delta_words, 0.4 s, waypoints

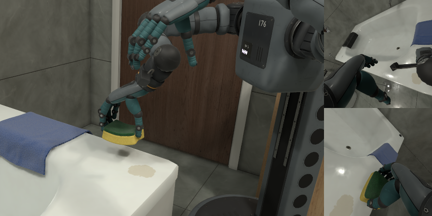R -80 357 752, 0 100 -1, -95 1 30, 77, tips 15 -1 124, 21 92 125, 4 91 125, -13 87 121, -28 86 109. L 14 139 605, 0 100 0, 96 0 29, 96, tips 15 12 123, 21 -106 124, 4 -106 125, -13 -107 122, -28 -104 102. Camera 987, 3 36 93, 100 -7 0

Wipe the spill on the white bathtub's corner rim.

R right 0 close 15t499505500i500498500m500498500r500498500 L right 0 tipaway 0
